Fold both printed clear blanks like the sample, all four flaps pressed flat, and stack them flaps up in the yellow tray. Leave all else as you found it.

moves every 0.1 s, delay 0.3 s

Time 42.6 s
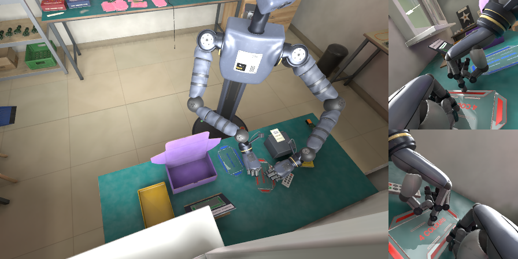C557 R594748344527592471527464411000t521544580i517547624m506544575r490541566l478539560e512714429 L609748344459591497575535556000t522456580i517450625m506456574r490460566l478461560e692688417

R499514499 L539503494491500498500
L533506494493500499500i500501500
L518506496
Ri499504501 L506503497499500500500
hold
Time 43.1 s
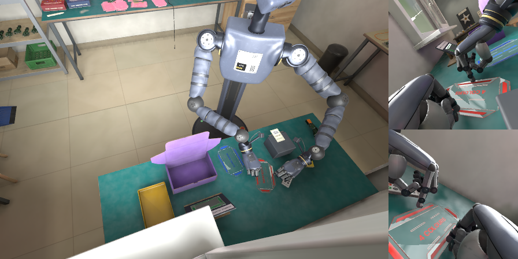C557 R594748344527592471527464411000t521544580i517547624m506544575r490541566l478539560e512714429 L622746342461591488576539552000t522456580i517451625m506456574r490460566l478461560e697686422

hold
hold
Ri499505502
L501502497
Ri499506502 L501503496
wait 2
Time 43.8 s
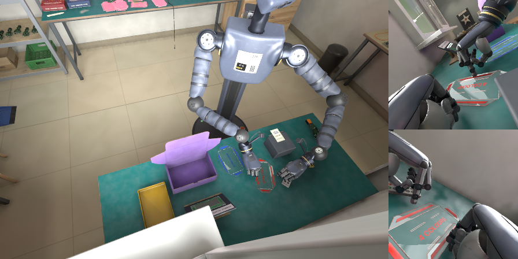C557 R594748344527592471527464410000t521544580i517546624m506544575r490541566l478539560e512714429 L625746342461591486576541551000t522456580i517452625m506456574r490460566l478461560e697687424

hold
L500506498
L499510498
Ri499505502 L496509498
L494504498i500501500
L494503499
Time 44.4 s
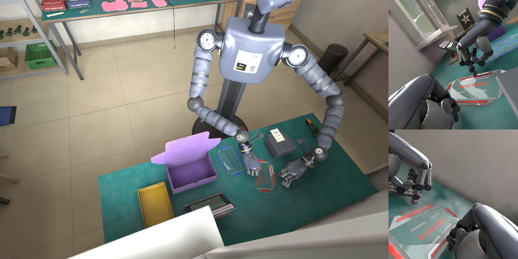C557 R594748344527592471527464411000t521544580i517547624m506544575r490541566l478539560e512714429 L625747341461591486576541551000t522456580i517452625m506456574r490460566l478461560e697688424

Ri499506502 L495503499
L497501498i500499500
L497499499
L497498499i500498501
L496497499
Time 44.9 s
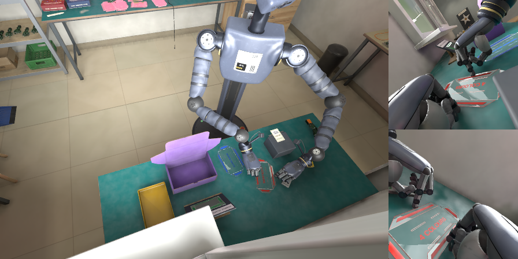C557 R594748344527592471527464410000t521544580i517547624m506544575r490541566l478539560e512714429 L623749341461591486576541551000t522456580i517454624m506456574r490460566l478461560e696689423

L495498499502501500500
L493499499504501499500i499496501
R499515499 L492501499505501499500i499496501
L491502499506500499500
L494503499505500499500i499496502
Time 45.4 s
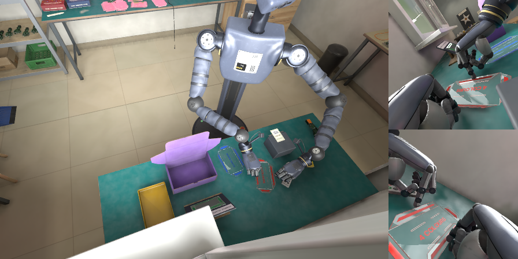C557 R594748344527592471527464411000t521544580i517547624m506544575r490541566l478539560e512714429 L621747341461591486576540551000t521457581i518455624m506456574r490460566l478461560e696688422

Ri499506502 L496504498504500499500
L498506498i499494502
L498507498
L499509498
L500510498i499496501
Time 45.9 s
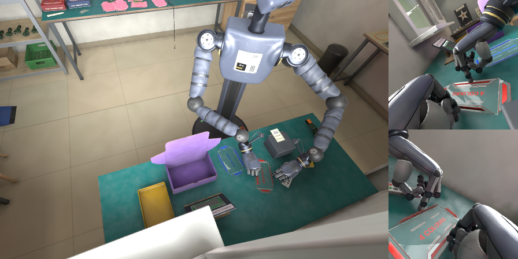C557 R594748344527592471527464411000t521544580i517548624m506544575r490541566l478539560e512714430 L618747342463593494577534554000t522456580i517454624m506456574r490460566l478461560e694686419

L501512498
R499514498 L501514498i499497501e497503498
R499509498 L501515498i499495502
R499504497 Li499495501
R499499496i499503501 Li499496501
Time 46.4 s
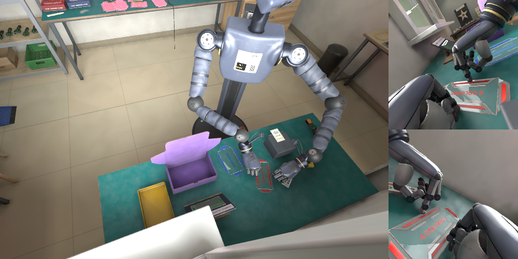C557 R594748344527592471527464411000t521544580i517549625m506544575r490541566l478539560e512714430 L617748342462592494577535554000t522456580i517452624m506456574r490460566l478461560e693687419

R501494499i499502500
R506493514499500501500i500499500
R512496531497500502500i501496499
R516501542496500502500i501496499e502519523 Li499494502
R518503545496501502500e504519525
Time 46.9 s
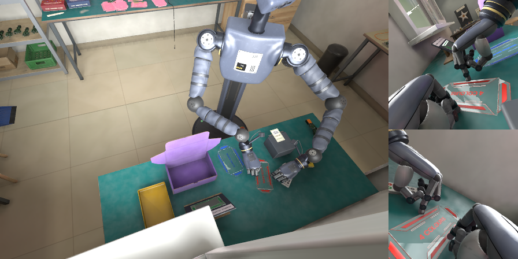C557 R594747345526592473527466410000t521544580i516552626m506544575r490541566l478539560e511713429 L617748342462592494576535554000t522456581i518454624m506456574r490460566l478461560e693687418

R516505539497501502500 Li499494502
R513505530497500502500 Li499494502
R507505515
R503503504
R500502498
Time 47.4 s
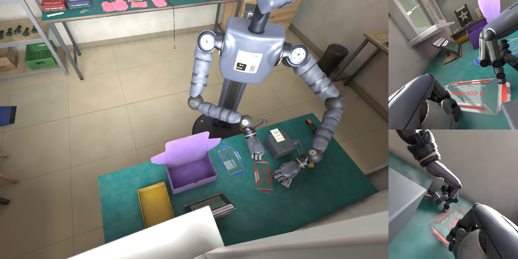C557 R602746366523591466527460412000t521544580i517548625m506544575r490541566l478539560e513722441 L617748342462592494576535554000t522456580i517453624m506456574r490460566l478461560e693687418

hold
Li498495501
R500502497
R500503496
R500503496
L502514500
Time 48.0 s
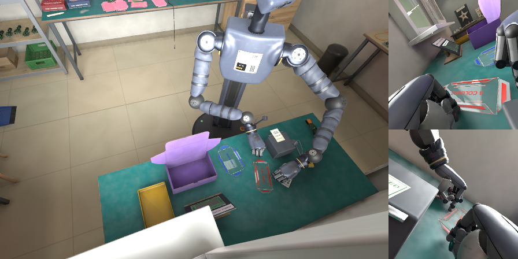C557 R604746370522591464528459413000t521544580i517548625m506544574r490541566l478539560e514724444 L617748341462592494576535554000t522456580i517452625m506456574r490460566l478461560e693687418

hold
hold
R501506497 Li498494502
R501510495
R500508492 Li498493502
R500504490
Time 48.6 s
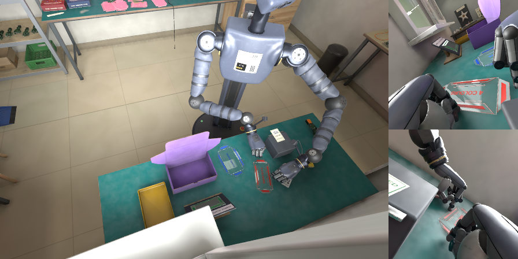C557 R603747370522591464528459413000t521544580i517548625m506544574r490541566l478539560e514724443 L617748342462592494576535554000t522456580i517453624m506456574r490460566l478461560e693687418

R499504490i499501500
R499504492 Li499495501
R499502494i500501500 Li499496501
R499500495i500501501 Li499496501
R500498494 Li499500500
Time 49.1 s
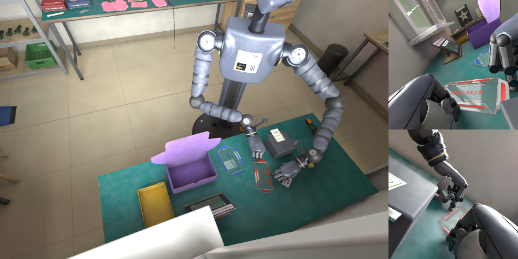C557 R604748367522591464528459413000t521544580i518546624m506544575r490541566l478539560e515724443 L617748342462592494576535554000t522456580i517451625m506456574r490460566l478461560e693687418

R500496493
R500496492501500501500i499503501 Li500501500
R501497491502500503500i499505502 Li500501500
R500500490503500505500 Li499498500
R498502489503500506500e503491486 Li499500500
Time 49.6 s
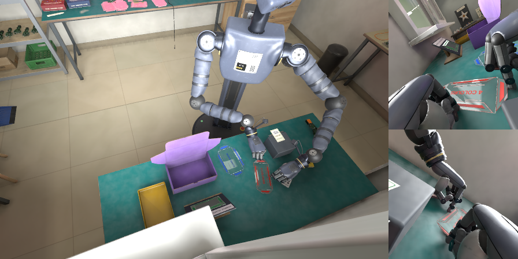C557 R603747365522591465528459413000t521544580i518544623m506544574r490541566l478539560e515723441 L617748341462592494576535554000t522456580i517449625m506456574r490460566l478461560e693687418

R498505490502500505500i498508502
R500506493i498506501
R501507497501500501500i499505501 Li500501500
R501507498i498507502
R500508498 Li500502499
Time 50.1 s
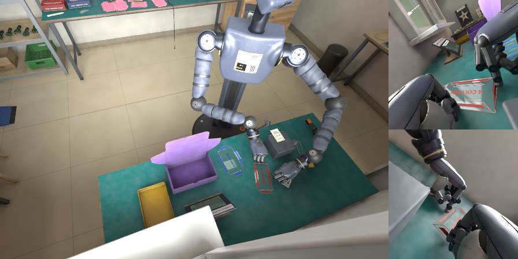C557 R603746361515594468531465412000t521544580i517548625m506544574r490541566l478539560e516719436 L617748341462592494576535554000t522456580i517450625m506456574r490460566l478461560e693687418

R500509497 Li500503499
R499511497 Li500502499
R499513497 L501514501i501506498
R499514497 L501509501
L501504501i501506498
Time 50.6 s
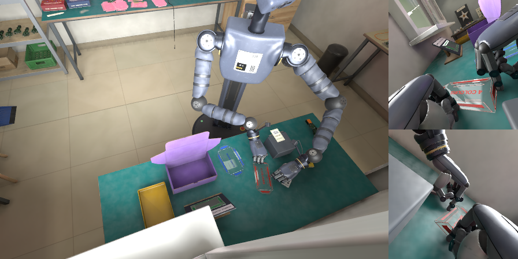C557 R603748361514594468531465412000t521544580i517547624m506544575r490541566l478539560e517720436 L617748341462592494576535554000t522456580i517449625m506456574r490460566l478461560e693687418

L500499500
Ri498508502 L500494497501501499500i500503499
R499514498 L495493485502502495500i500502500
L490496473504504490500i500499500
Ri498509502 L486499463506505486500i500499500
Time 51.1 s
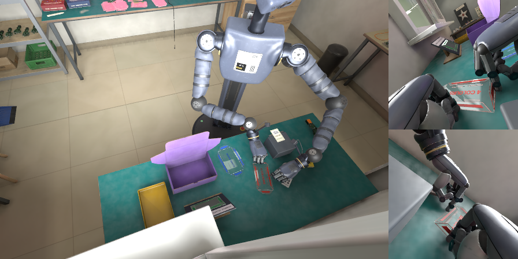C557 R603748361515593467531464412000t521544580i517546624m506544574r490541566l478539560e517720436 L617748342463593495577534554000t522456580i517453624m506456574r490460566l478461560e694686418

L485501460507505484500i500498501e457487455
L484501459506506483500i500498501
Ri498510503 L485501460505506484500
L487503466505504486500
Ri498511503 L490503473504503489500
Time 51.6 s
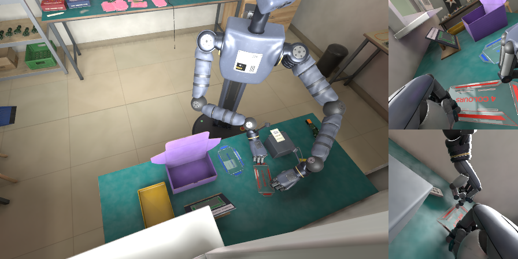C557 R603748361515593467531464412000t521544580i518546624m506544574r490541566l478539560e517720436 L612746329481598504585515550000t522456581i518454624m506456574r490460566l478461560e681682403

L495503484502502494500
hold
Ri498511503
hold
hold
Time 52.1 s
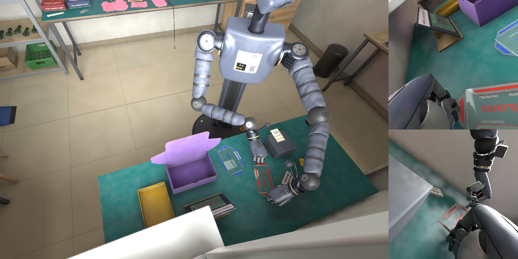C557 R603748361515593467531464412000t521544580i517547624m506544574r490541566l478539560e517720436 L607746314503599513590492544000t522456580i518453624m506456574r490460566l478461560e653678388

Ri498511503
L501503498
hold
L501503497
hold
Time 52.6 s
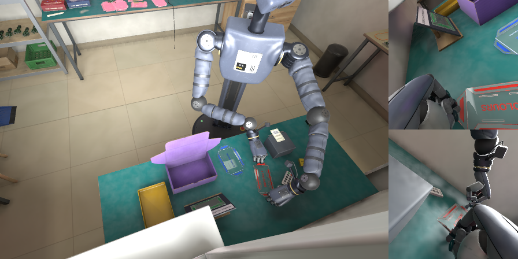C557 R603748361515593467531464412000t521544580i517547624m506544575r490541566l478539560e517720436 L607746314503599512590492544000t522456580i518453624m506456574r490460566l478461560e653678388

hold
hold
L503493492500498500500
L506486487500496500500
L506497487500495500500
L504515491
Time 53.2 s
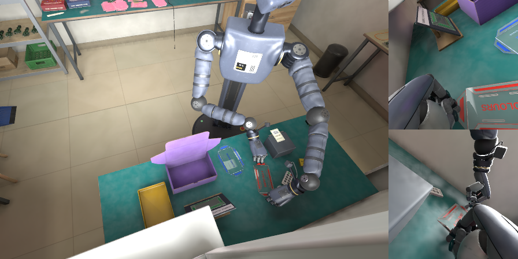C557 R603748361515593467531464412000t521544580i517547624m506544575r490541566l478539560e517720436 L607746314503599512590492544000t522456580i518453624m506456574r490460566l478461560e653678388

Ri498511503 L502520495
L500515498
L500508502500499500500
L501504505
L502503506i499499500
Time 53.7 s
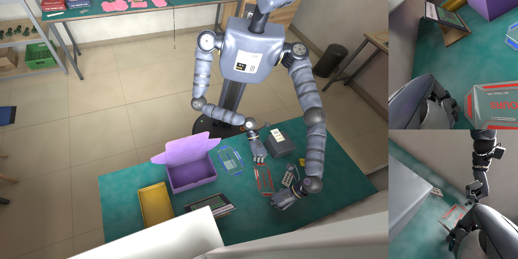C557 R603748361515593467531464412000t521544580i517547624m506544575r490541566l478539560e517720436 L609747310503599512587492548000t522456580i518453624m506456574r490460566l478461560e648678387

L501503505
L500501503
L500498501
L501495501
L501494503e512493501
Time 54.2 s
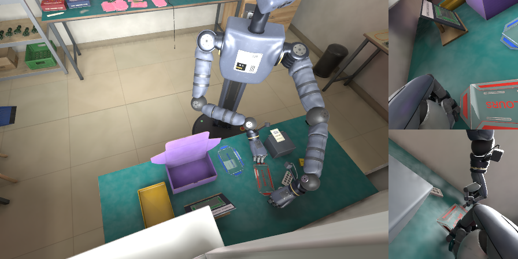C557 R603748361515593467531464412000t521544580i517547624m506544575r490541566l478539560e517720436 L609748313503599512587492549000t522456580i517454624m506456574r490460566l478461560e654679388

L501495505500500502500
Ri498511502 L502496507499500505500
L503499509497499511500
Ri498512503 L504503510495498515500i499497501
Ri498509503 L505507508494498516500
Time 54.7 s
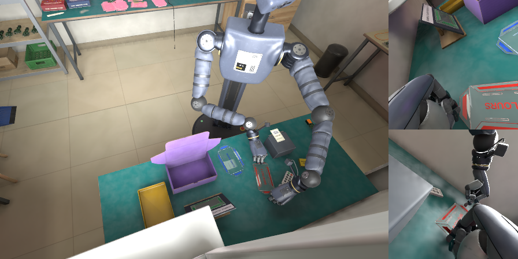C557 R603748361515593467531464412000t521544580i517547624m506544575r490541566l478539560e517720436 L609745316502599511587493549000t522456581i518454624m506456574r490460566l478461560e660677389

Ri498507503 L504510506494498516500i499496501
Ri499505502 L504514502495498517500
Ri499504501 L505517500496498516500
Ri499503501 L504519499498499509500i499496501
Ri499502501 L501519501500500503500
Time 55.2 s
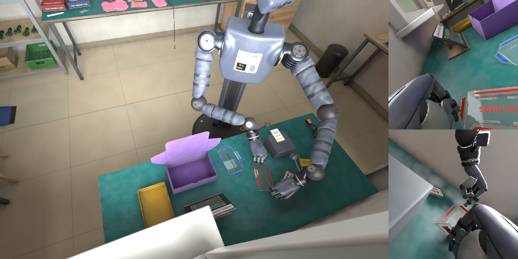C557 R603748361515593467531464412000t521544580i517548624m506544574r490541566l478539560e517720436 L609744320477597501584519551000t522456581i517452624m506456574r490460566l478461560e673684398

Ri499507502 L498517503
Ri499505502 L499510498500500500500i500499500
Ri499503501 L500511498
R499513499i500498500 L501514499
R499509498i500501500 L501514499i499497501
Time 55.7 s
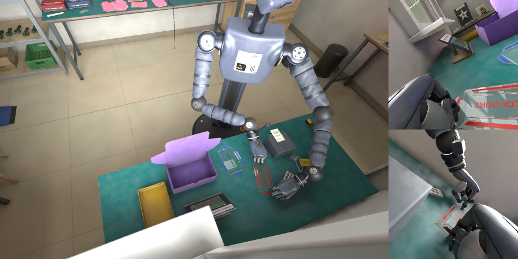C557 R603748361515593467531464412000t521544580i518546623m506544574r490541566l478539560e517720436 L610748320462592496578534552000t522456580i517452625m506456574r490460566l478461560e674692403

R499504498i500499500
R500499498i500497499 Li499496501
R499493498501500500500 Li500497501
R499484502499498497500i500497499
R497484506498496494500i500501501 Li499496501
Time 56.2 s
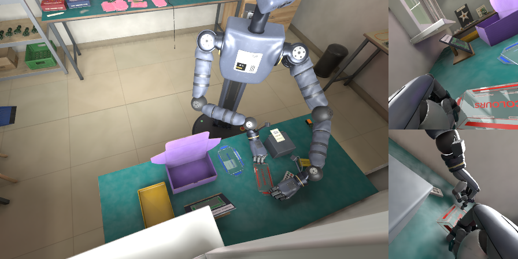C557 R603748361515594468531465412000t521544580i517548624m506544574r490541566l478539560e517720436 L610748320461592495578536552000t522456580i517452624m506456574r490460566l478461560e673692403

R497500506498496494500e485503507 Li499497500
R498517504498497495500i500502501e489505509
R499517501e495504508
Li499497501
hold
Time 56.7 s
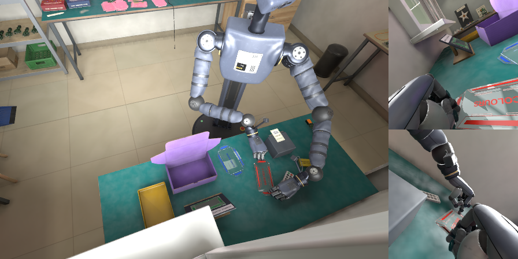C557 R602743364521592466532461414000t521544580i518546624m506544574r490541566l478539560e513720437 L610749320461592495578535552000t522456580i517452624m506456574r490460566l478461560e673692403

hold
Li499496501
R501502499
R501501503
R501502506 Li499495501
R500506503
